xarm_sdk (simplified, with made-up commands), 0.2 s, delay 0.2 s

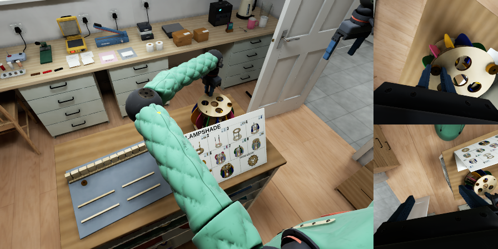R 630 -393 536, 0 0 -100, 0 100 0, 110. L 920 -8 188, 0 0 -100, -94 -34 0, 24. Base. Camera 107 410 970, 61 -22 -76, -31 -95 3
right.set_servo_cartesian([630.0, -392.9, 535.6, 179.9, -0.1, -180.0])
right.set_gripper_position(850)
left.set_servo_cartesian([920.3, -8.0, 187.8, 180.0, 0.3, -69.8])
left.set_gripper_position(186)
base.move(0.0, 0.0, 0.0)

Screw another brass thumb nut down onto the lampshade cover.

right.set_servo_cartesian([629.9, -393.0, 535.6, 180.0, -0.1, -180.0])
left.set_servo_cartesian([920.2, -7.9, 188.1, 179.9, 0.3, -75.0])
left.set_gripper_position(94)
